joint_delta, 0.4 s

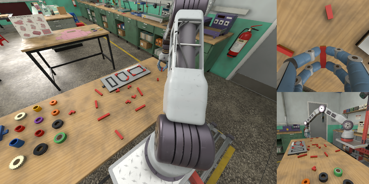R joints 45 52 75 0 53 -83, 758 -480 64, 0 1 -100, 78 62 0, 8, tips 18 -11 146, 18 13 146, -18 12 146, -18 -12 146. Torso joints 424. Base. Head -36 47. Camera 270 143 574, 55 -40 -74, -59 -81 0

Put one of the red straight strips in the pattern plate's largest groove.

R410547399497554282492t500511495i500484493m500484493r500515493 B500500500 E501500
